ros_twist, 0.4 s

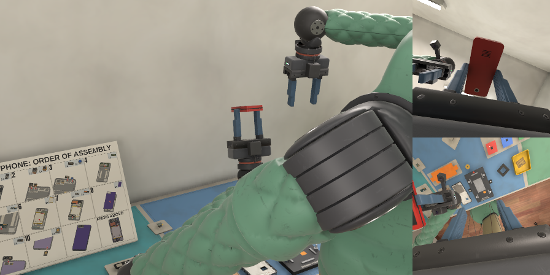R 538 -389 442, 0 0 -100, -47 -88 0, 58. L 638 -276 407, 32 -19 93, 46 89 2, 48. Base. Camera -190 804 942, 61 -68 -41, -73 -68 4

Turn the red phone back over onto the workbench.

right_twist: {linear: {x: -0.027, y: -0.227, z: 0.001}, angular: {x: 0.00, y: 0.00, z: 0.00}}
right_gripper: {position: 0.058}
left_twist: {linear: {x: 0.159, y: -0.020, z: 0.058}, angular: {x: 0.40, y: 0.64, z: 0.01}}
left_gripper: {position: 0.038}
cmd_vel: {linear: {x: 0.000, y: 0.000}, angular: {z: 0.000}}
